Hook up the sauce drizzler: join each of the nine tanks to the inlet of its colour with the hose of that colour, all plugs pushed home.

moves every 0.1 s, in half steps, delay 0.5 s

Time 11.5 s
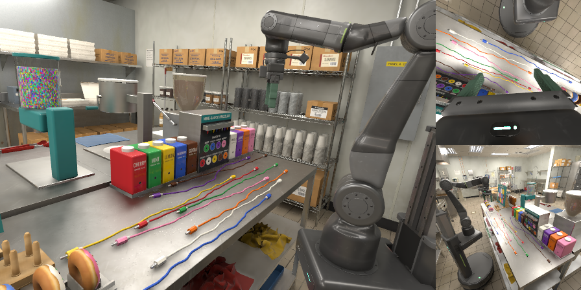C514 R542518460500600500490500401110e613464401

hold
B498497500
B494488500
B489476500
B483464500
B479455500
B476449500
B474446501
B473445501
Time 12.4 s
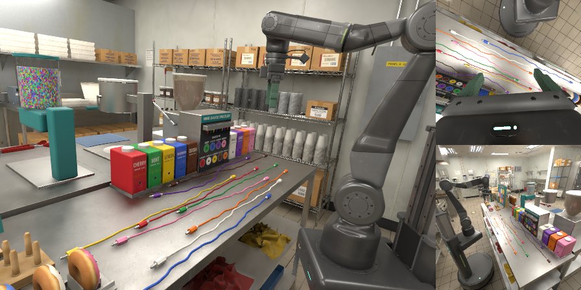C514 R544518462500600500490500401110e614464403

B474447500
B477452500
B481460500
B485469500
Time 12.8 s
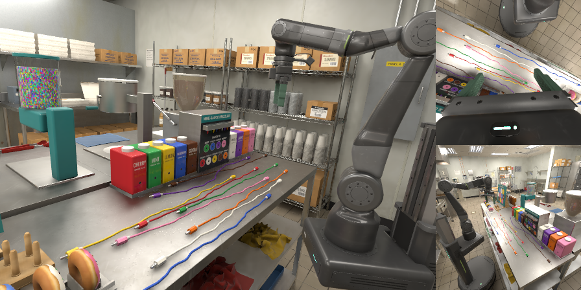C514 R556518483500600500490500401110e625464421

B490480500
B496492500
hold
R496500496
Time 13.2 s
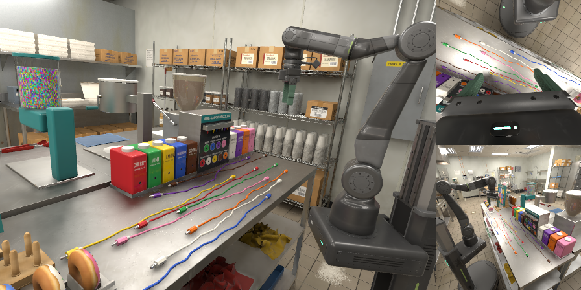C514 R570518505500600500490500400110e639464443

hold
hold
hold
hold
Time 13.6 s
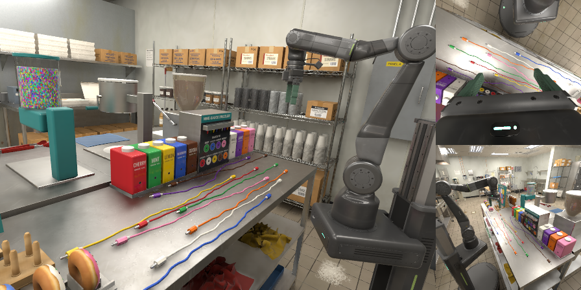C514 R574518511500600500490500401110e645464452

hold
R500502500
R500510500e500512500
R499524498e500526500
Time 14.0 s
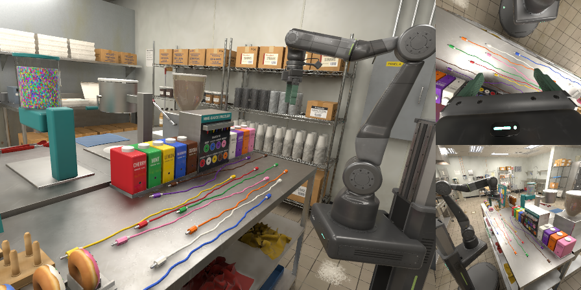C514 R573518511500600500490500401110e644464452

R499536498e500536500
R500544500e500540500
R500550500e500542500
R499550498e500542500
R499544498e500542500
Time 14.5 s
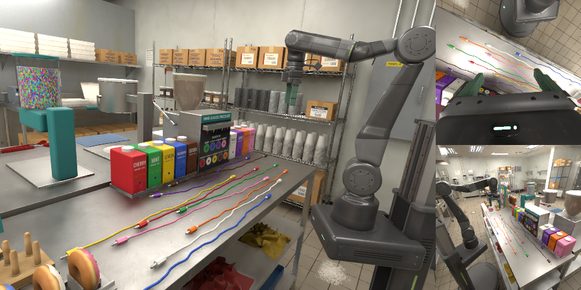C514 R573521511500600500490500401110e644467452

R500538500e500542500
R500538500e500542500
R500542500e500542500
R500540500e500542500
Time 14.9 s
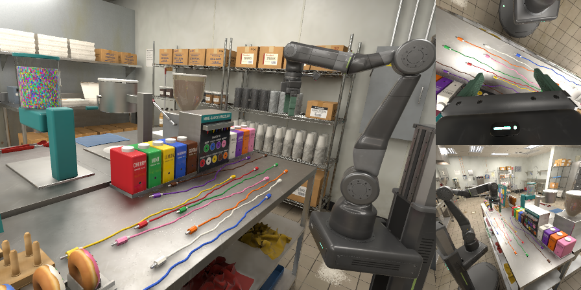C514 R573531511500600500490500401110e644474452

R499540498e500542500
R499542498e500542500
R500542500e500542500
R500538500e500542500
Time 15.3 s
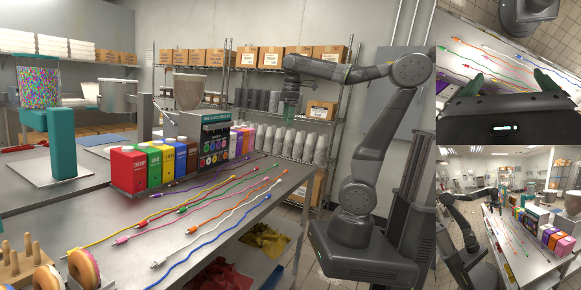C514 R573540511500600500490500401110e644483452

R500530500e500542500
R501520497e500530500
hold
R500500500
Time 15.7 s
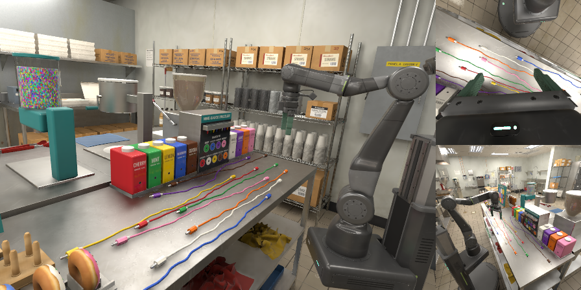C514 R573551511500600500490500401110e644495452

hold
hold
R485514510501508511460
R469528522504516522460
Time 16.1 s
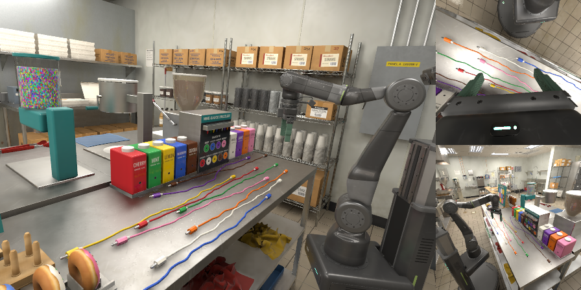C514 R573555511500600500490500401110e644501452

R458538532506520530460
R451544535508524534500
R446548540511526537460
R446548540512526539460
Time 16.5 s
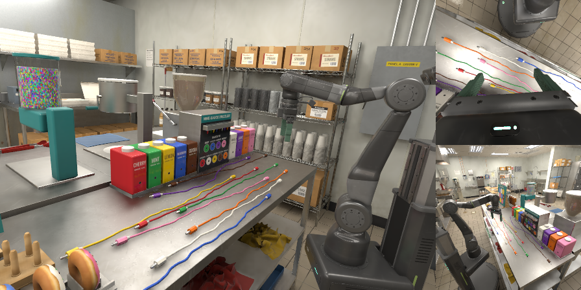C514 R573555511499600500489500401110e644501452

R446546540514528538461
R446548540516528537500
R446548540520526537500
R451546540521526534500
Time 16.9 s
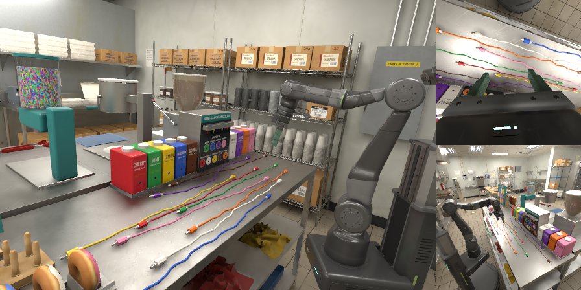C514 R563564519477597507473500404073e644501451

R459540534519522529500
R466530526516518523500
R478516511509510513500
hold
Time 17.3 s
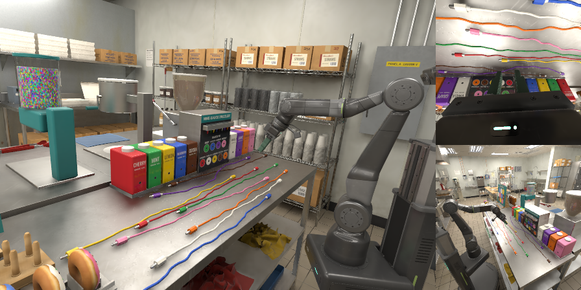C514 R550576529452583527451500413027e643501452

R500500500
R500500500
R498502501500502500500
R495506503500514500500
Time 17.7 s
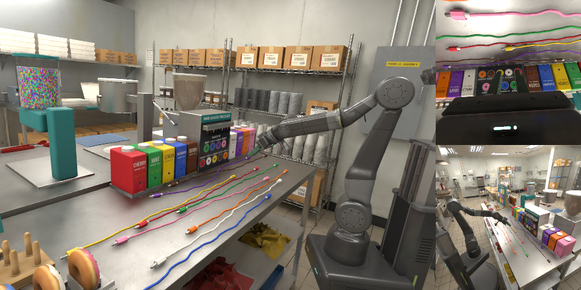C514 R543583534444571542440500420027e638500455

R490510507500526500500
R486514507500536500500
R482516509500542500500
R481518512501546502500
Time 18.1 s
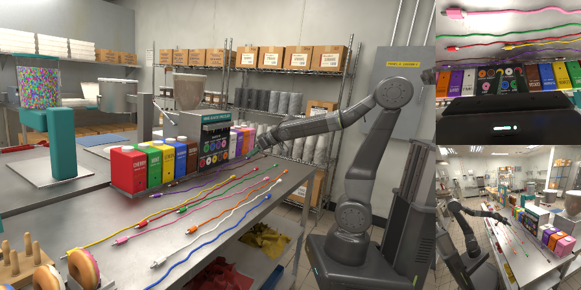C514 R542583534444571543440500420027e638500456

R481518512501548502500
R481518512501550502500
R481518512501550502500
R483520511500550500500
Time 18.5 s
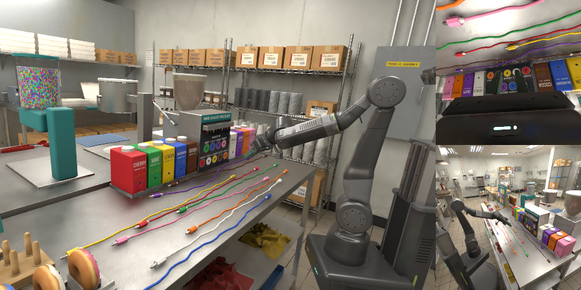C514 R539586536457571555421500438027e631500460

R483520511500550500500
R483518511500550500500
R482518509500550500500
R482518509500548500500
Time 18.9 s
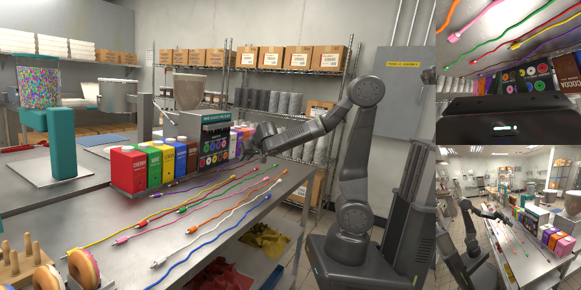C514 R536590539477571567406500467027e620501464

R482518509500548500500
R485518510500548500500
R484518508500548500500
R486516507500544500500
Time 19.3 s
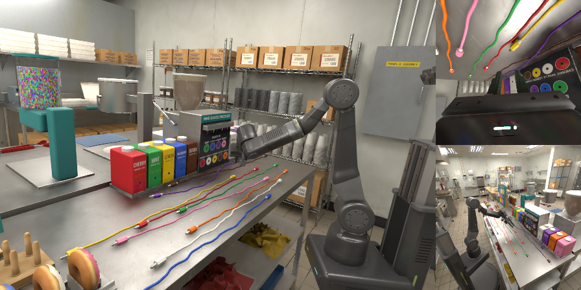C514 R532594541504571571400500505027e602504468

R487512506500534500500
R495506503500520500500
hold
R502498499
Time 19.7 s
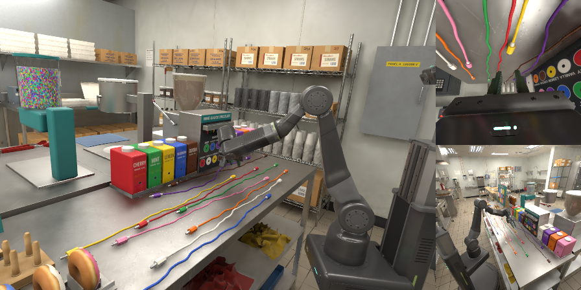C514 R527599543532571563411500546027e581513474

hold
R502500499
R505516502497500495500
R507536505491500487500
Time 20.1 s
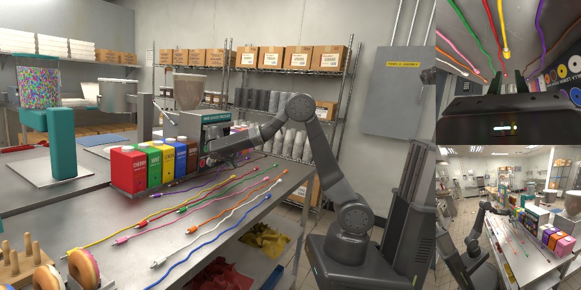C514 R525601544543571556420500560027e574518477

R508550507488500486500
R508552507490500489500
R506542504495500494500
R504532500498500496500
R504516500
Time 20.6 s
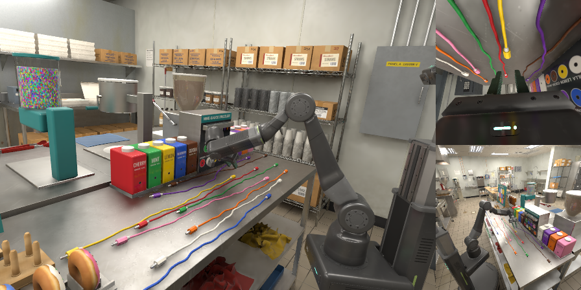C514 R525602545544570556420502560027e573519477

R502504499
hold
R502500499500500500473
hold
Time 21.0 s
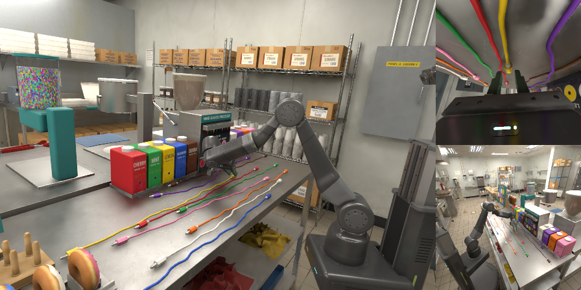C514 R527614546550570551421514560027e565525481

hold
hold
hold
hold
hold
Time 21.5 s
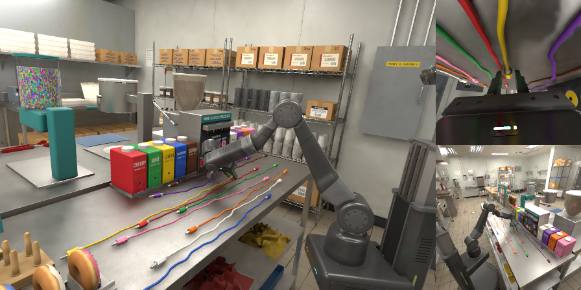C514 R527616546551570551421514560027e565525481

hold
R500472500501498502500
R499444503501494502500
R499430507501484502500
R497430513501474502500
R495442518502462504500
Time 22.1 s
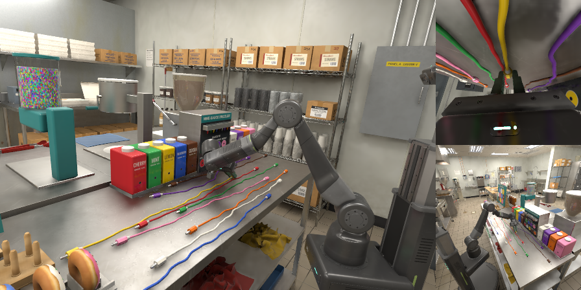C514 R527615546551569551421514560016e565525481

R494458523502452504500
R492474524503450505500
R492484524503450505500
R492492524500448504500
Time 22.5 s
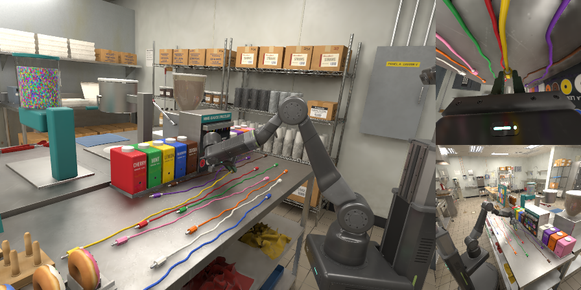C514 R526606547547570554417514555016e570521479

R492496524500448504500
R492498524500450504500
R492498524498450505500
R492500524498450505500
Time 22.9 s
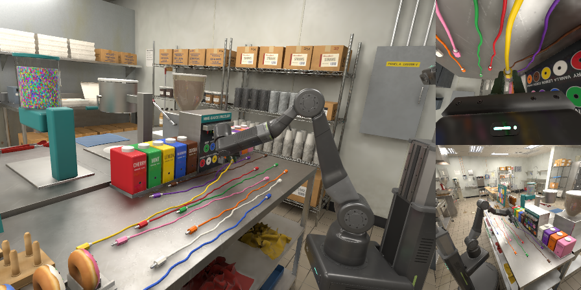C514 R525596552525570567404511525016e582513476

R493502526498450505500
R491506527498448505500
R491508527498450505500
R490510525497458504500
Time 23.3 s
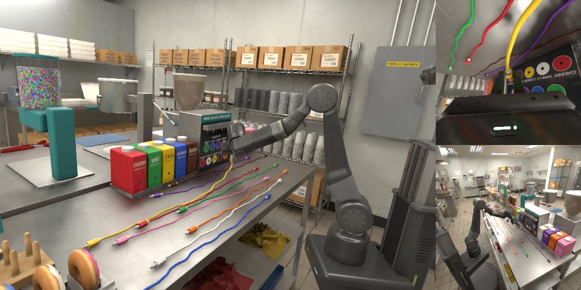C514 R522595558496570571401508486016e593508476

R491512522498466501500
R492512520498470501500
R486520522499474503500
R479534526498476501500
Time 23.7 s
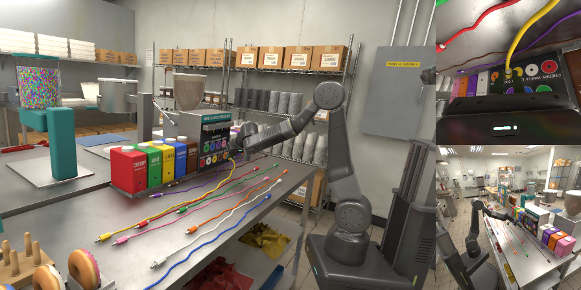C514 R520597565463571560416503445016e600506480

R478538524500484500500
R480534514
R489520505
hold
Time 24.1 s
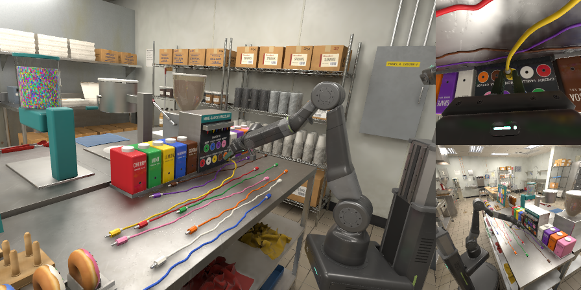C514 R518600570448571548433500426016e598508485

hold
hold
hold
hold
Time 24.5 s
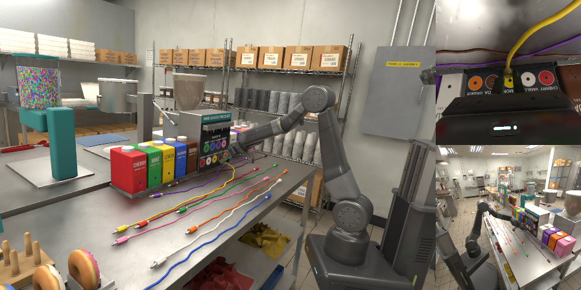C514 R513607575443570543440500420016e593511490

R503496496
hold
hold
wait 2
R493492504
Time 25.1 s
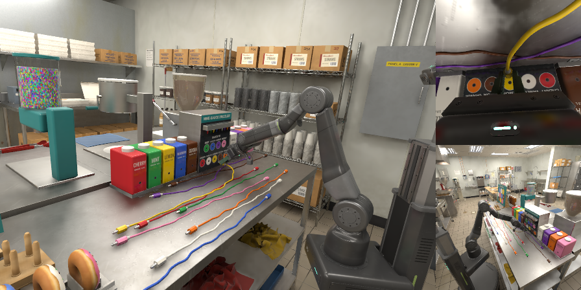C514 R513608575443571543440500420016e593512491

R485486510500498500500
R480486514
R478488515
R478494515
R480496514501500502500
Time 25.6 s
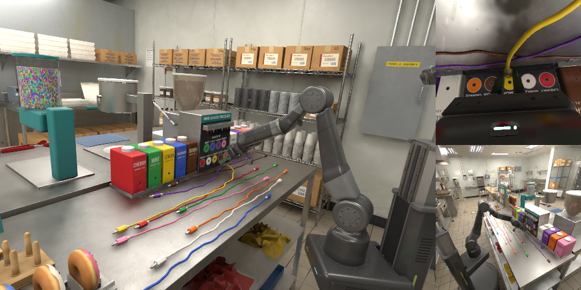C514 R512607575443570543440500420016e592512491

R478496515503500505500
R473496518505500506500
R472496520505500506500
R467496523506500508500
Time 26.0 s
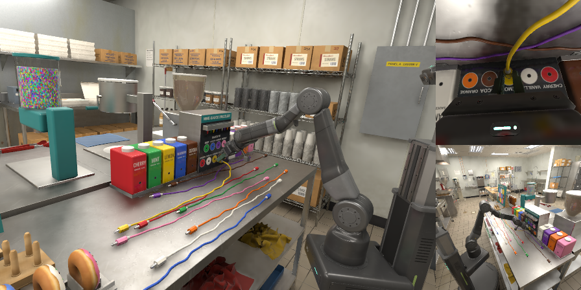C514 R507605579443571542441500419016e590514493

R474496520
hold
R480496514505500506500
R488496508504500503500
